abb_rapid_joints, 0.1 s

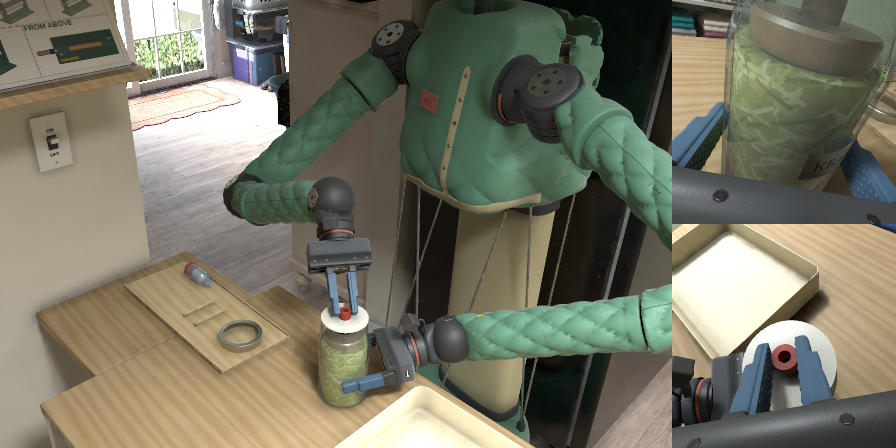R joints 52 11 -66 113 -141 68 23, 642 296 195, 35 69 -63, 89 -45 0, 21. L joints 53 74 -96 127 -52 -38 -62, 644 297 61, 89 -41 -19, -42 -91 0, 91. Torso joints 752. Base. Camera 1210 1044 874, -52 -71 -48, -81 58 2
T_ROB_R: MoveAbsJ [52.0,10.7,-66.1,112.8,-141.3,68.0,22.6], vmax, fine, tool0;
T_ROB_R: g_MoveTo 20.6;
T_ROB_L: MoveAbsJ [53.1,74.2,-96.0,126.9,-52.0,-37.9,-62.1], vmax, fine, tool0;
T_ROB_L: g_MoveTo 91.3;
Set_torso [752.0];
Set_base [0.0,0.0,0.0];

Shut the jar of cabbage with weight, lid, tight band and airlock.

T_ROB_R: MoveAbsJ [51.6,10.8,-66.3,112.6,-141.6,67.5,22.4], vmax, fine, tool0;
T_ROB_R: g_MoveTo 0.3;
T_ROB_L: MoveAbsJ [53.2,74.3,-96.1,127.0,-51.8,-37.8,-62.2], vmax, fine, tool0;
T_ROB_L: g_MoveTo 70.0;
